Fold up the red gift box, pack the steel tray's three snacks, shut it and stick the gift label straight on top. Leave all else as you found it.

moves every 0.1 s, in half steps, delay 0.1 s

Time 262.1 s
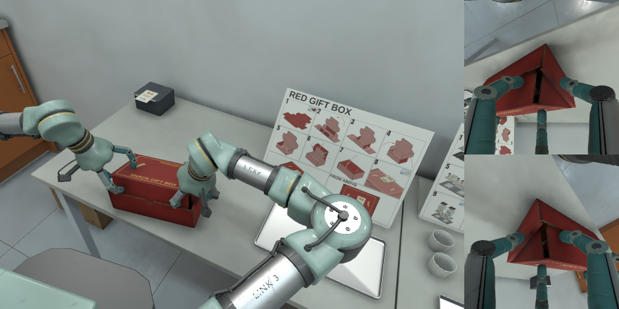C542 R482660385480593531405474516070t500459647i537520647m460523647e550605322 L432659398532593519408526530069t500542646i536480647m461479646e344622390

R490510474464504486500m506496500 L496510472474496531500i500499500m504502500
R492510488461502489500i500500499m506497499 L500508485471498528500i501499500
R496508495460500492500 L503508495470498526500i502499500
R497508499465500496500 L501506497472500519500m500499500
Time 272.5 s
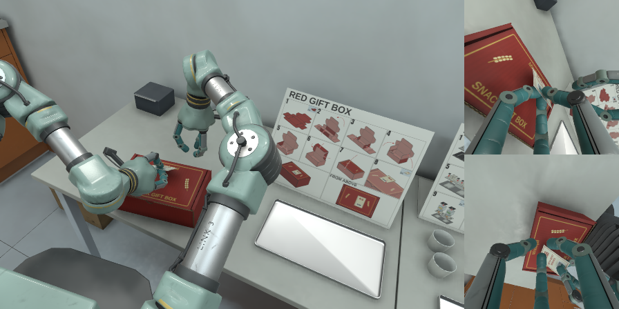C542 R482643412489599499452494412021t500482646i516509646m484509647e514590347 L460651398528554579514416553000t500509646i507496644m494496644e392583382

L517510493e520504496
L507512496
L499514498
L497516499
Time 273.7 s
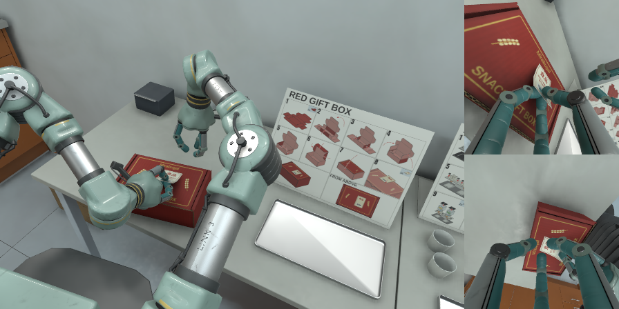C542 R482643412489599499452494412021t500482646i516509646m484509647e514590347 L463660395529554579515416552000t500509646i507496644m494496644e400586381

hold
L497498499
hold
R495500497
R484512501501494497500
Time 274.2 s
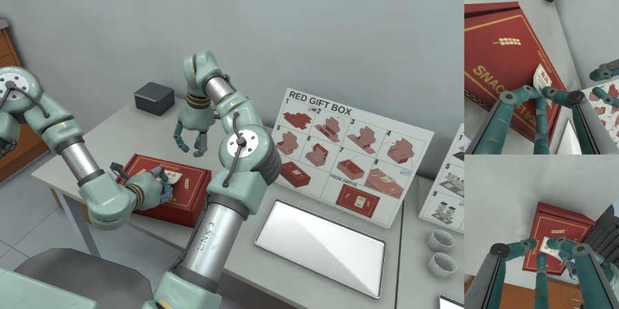C542 R482643412489599499452494412021t500482646i516509646m484509647e514590347 L463660395529554579515416552000t500509646i507496644m494496644e400586380

R468526506502486493500
R456536507501480491500
R454538506501480491500
R454538500502480493500
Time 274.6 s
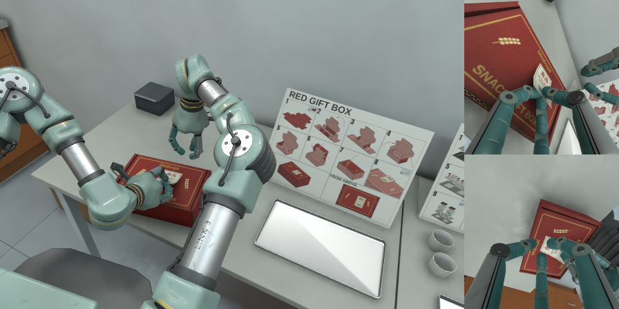C542 R478647413493600499458496409021t500482646i516509646m484509647e511591349 L463660395529554579515416552000t500509646i507496644m494496644e400586380

R456536493504480492500
R458536486502480493500
R461536481501480491500
R472536485
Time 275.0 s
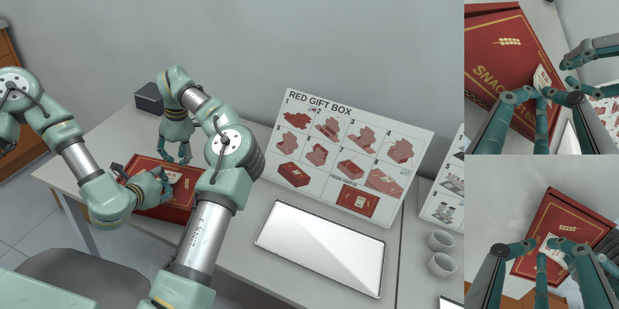C542 R470654413498600499470499405021t500482646i516509646m484509647e507594352 L463660395529554579515416553000t500509646i507496644m494496644e400586380

R487536491501494497500
R497538497
R501536497
R499522496
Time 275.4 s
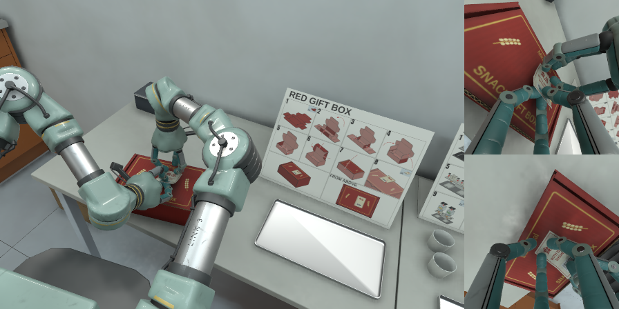C542 R467661411500600500476500403021t500482646i516509646m484509647e507597353 L463660395529554579515416552000t500509646i507496644m494496644e400586380

Lt500496498i497502498m504502498
Rt500499501i500500501 Lt500499499i499501499m501501499
R501514497 Lt500501500i501500500m499500500
Lt500502500i502499500m498499500
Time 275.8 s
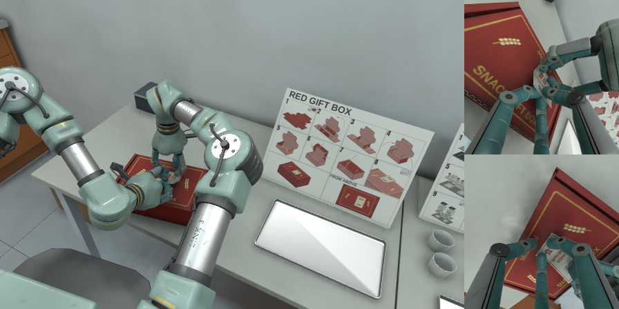C542 R467662411500600501476501403020t500482646i516509646m485509646e507598353 L463660395529554579515416552001t500509646i507496644m494496645e400586381

Ri500501501 Lt500502500i501500500m498499500
Rm498500501
hold
Rt500498501 L499498496
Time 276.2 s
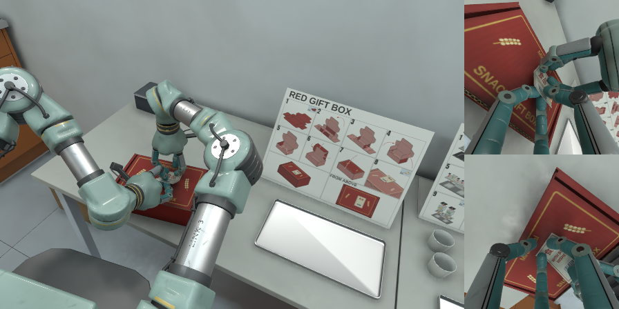C542 R467662411500600501476501403020t500482646i516509646m485509646e507598353 L463660395529554579515416552005t500512646i509495644m493495644e400586381

L496498493m498499500
L495498489
L493496485m499500500
Rt500498502 L491496484t500501501i501499501m498499501
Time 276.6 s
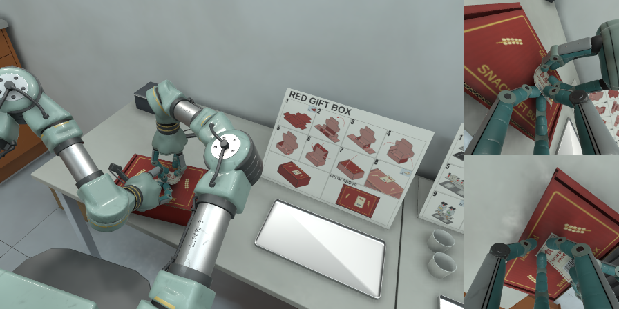C542 R467662411500600501476501403020t500482646i516509646m485509646e507598353 L462660394529554579515416552006t500512646i509495645m491494644e400586380

Ri501502502m497501502 L486496481t500502500i502498501m498499501e503492495
L483496480t500502501i503498502m497499502e502488493
L476494482496500499500t500505500i506497501m495497501e488484495
Rt500497501 L445484492474494496500t500513501i512493501m488493501e416478513
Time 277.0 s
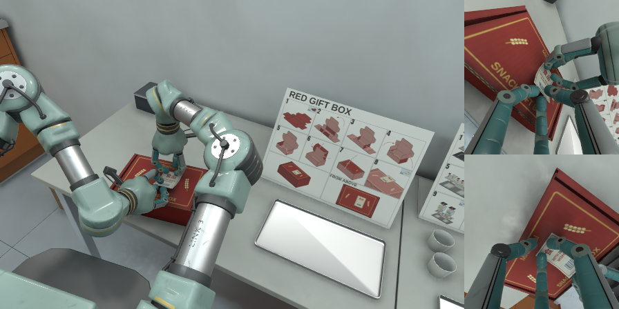C542 R467662411500600501476501403020t500483647i516509647m485509647e507598353 L460660390529554579515416552011t500514646i511493646m489493646e401584379

R499514496m497501501 L409470503447486491500t500520500i518490500m482490500e325490535
R499498496t500496501 L385456513429478488500t500519500i518490500m482490500e269512538
R499484496 L379448514423476488500i512493500e262536523
R496478489 L381442514424472490500e291542500
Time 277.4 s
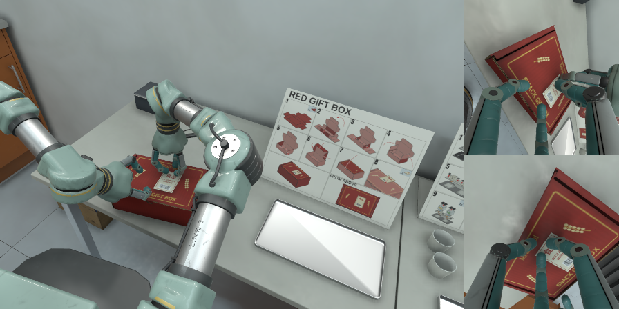C542 R467662411500600500476500403022t500481647i515509647m483509647e507597353 L444655390526576560504437577052t500535647i529483646m471483646e377582383

R497478476t500501500i501501500m501500500 L384436511425472494500
R494492466t500502499i500499499m502500499 L388434510424470498500
R494508466t500502499 L390434511425470502500
R495522478 L399438512435472505500
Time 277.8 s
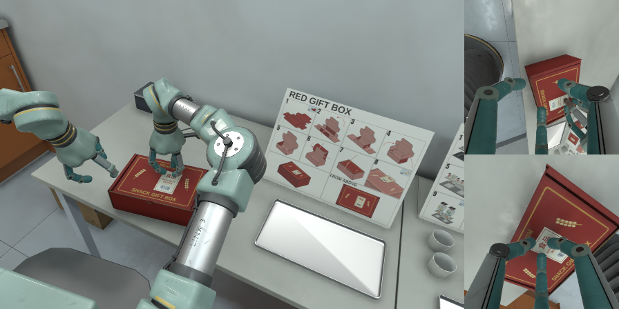C542 R466660407500600500476500403023t500481647i516510647m483510647e509595352 L422645392521595523486480597060t500538647i533481646m467481646e342588380

R499526490 L409446511447478506500
R501520496 L428458505468486506500
R503510495 L448470501
R503496495 L473484500
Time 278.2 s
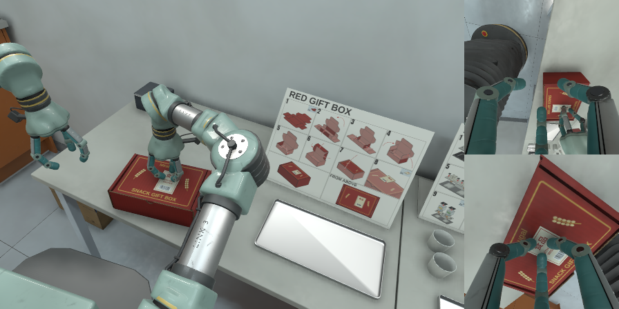C542 R465663406500600501475501403021t500481646i516509647m484510646e510596352 L406636393518598497473508596060t500538647i533481646m467481646e330589375

R503482495 L490492501499500503500
R498476488
R495480478
R493494471
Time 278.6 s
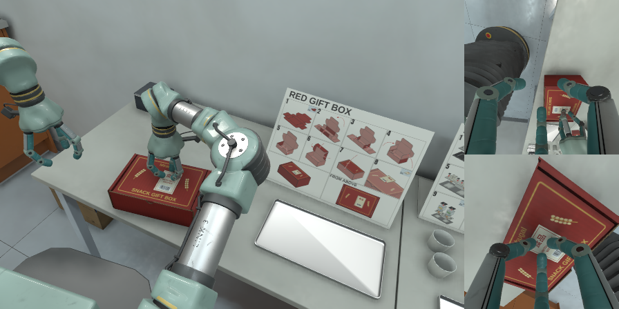C542 R465660405500600500476500403022t500481647i516509647m484510646e510595351 L403635393517598495473509596060t500538647i533481646m467481646e328589374

R494508473
R497520482
R501526489 L501498497
R503520495
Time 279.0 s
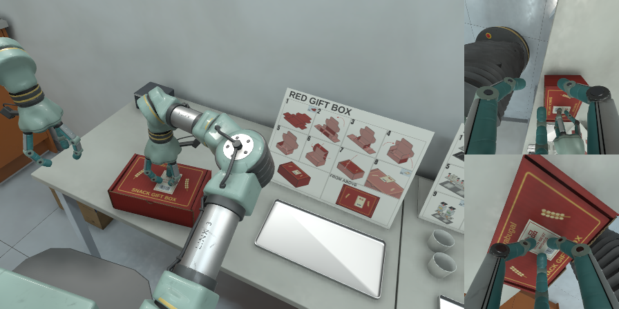C542 R464662401500600500476500403022t500481647i516509647m484510646e512595350 L403634393517599496473509596060t500538647i533481646m467481646e328589373

R501508496
R501494496
R501480496
R501476489
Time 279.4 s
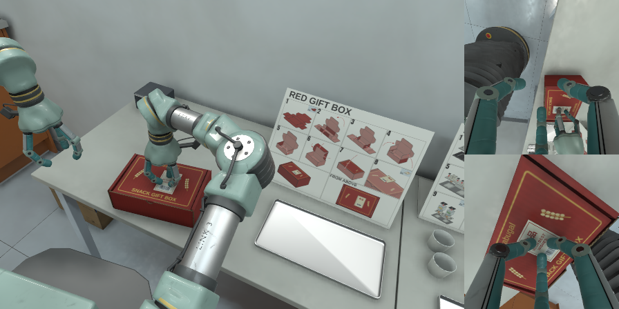C542 R464662401500600500476500403022t500481646i516509647m484510646e513595350 L403635393517599496473509596060t500538647i533481646m467481646e328589374

R496480480
R496494474
R494508475
R497520482
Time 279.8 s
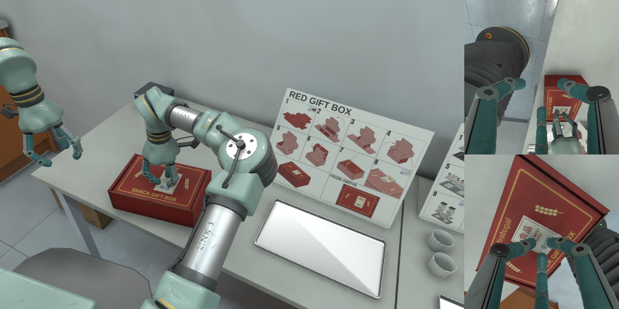C542 R463660398500600500476500403022t500481647i516509647m484510646e513593349 L403634393517599496473509596060t500538647i533481646m467481646e328589374

R499526490
R501520496
R501508497
R501490497
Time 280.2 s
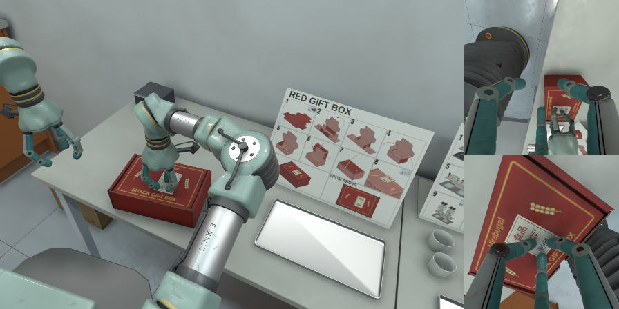C542 R463663396500600501476501403021t500482646i516509647m484510646e515595349 L403634393517599496473509596060t500538647i533481646m467481646e328589374

R505464494t500495501i504503500m496502500
R515426487499506503500t500485500i512507499m488506500
R527400473501512504500t500481500i516509500m484509500
R555412447502522508500t500487500
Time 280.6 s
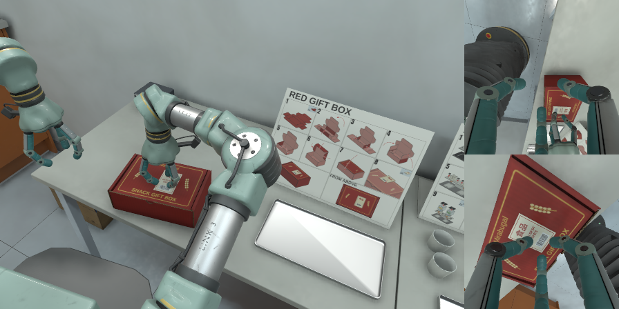C542 R464655396500600500474500404038t500471647i523513646m477513646e515592347 L403635394517599495473509596060t500538647i533481646m467481646e328589374

R578438426501530510500
R595458414500534513500
R600464411500536513500
R598464411500534513500
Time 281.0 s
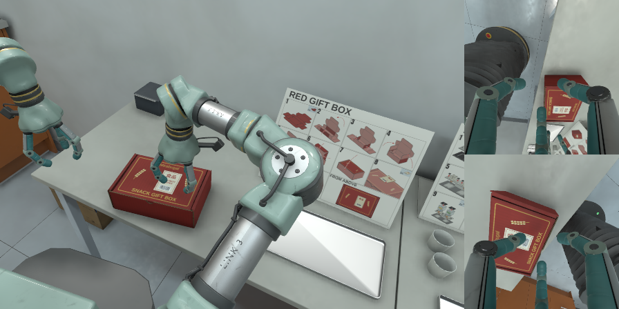C542 R478644383493600502456499410059t500462647i533519647m468519647e530586334 L403634393517599496473509596060t500538647i533481646m467481646e328589374

R596464412499534511500
R589466416497532511500
R579472425497528509500
R561478441496522508500
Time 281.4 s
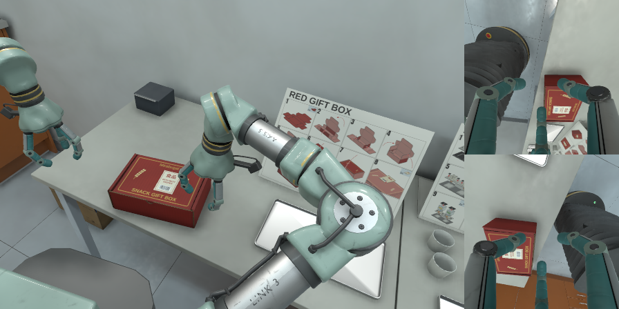C542 R496637367486599504438494422059t500462647i533519647m468519647e548587314 L403634393517599496473509596060t500538647i533481646m467481646e328589374

R544484459497516505500
R524490476
hold
hold
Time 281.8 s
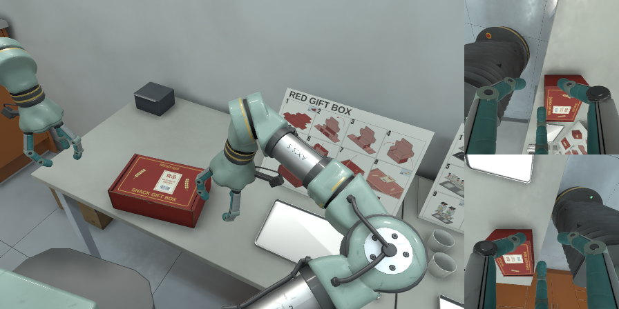C542 R503635360483598504432491428059t500462647i533519647m468519647e554590303 L403634393517599496473509596060t500538647i533481646m467481646e328589374

hold
hold
hold
hold
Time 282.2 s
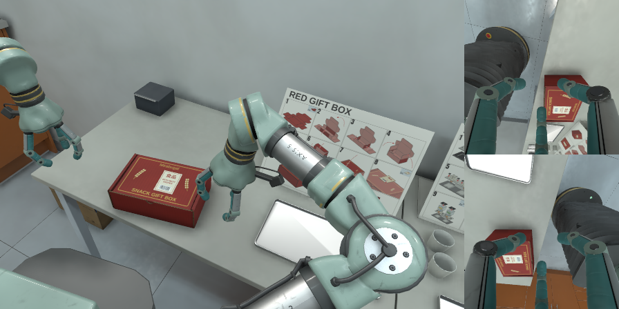C542 R503635360483599504432491428059t500462647i533519647m468519647e554590302 L403635393517599496473509596060t500538647i533481646m467481646e328589374

hold
hold
hold
hold
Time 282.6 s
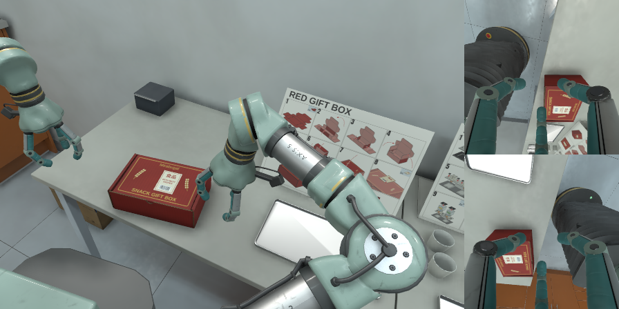C542 R503635360483599504432491428059t500462647i533519647m468519647e554590302 L403635393517599496473509596060t500538647i533481646m467481646e328589374

hold
hold
hold
hold
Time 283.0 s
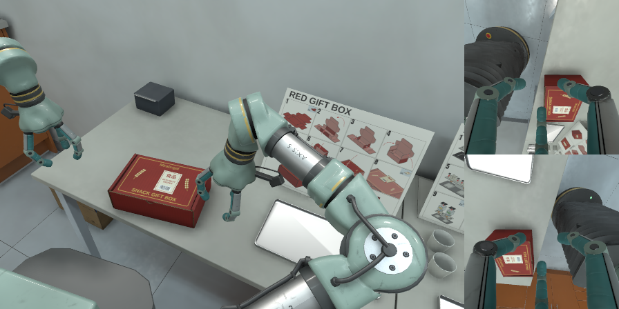C542 R503635360483599504432491428059t500462647i533519647m468519647e554590302 L403635393517599496473509596060t500538647i533481646m467481646e328589374

done
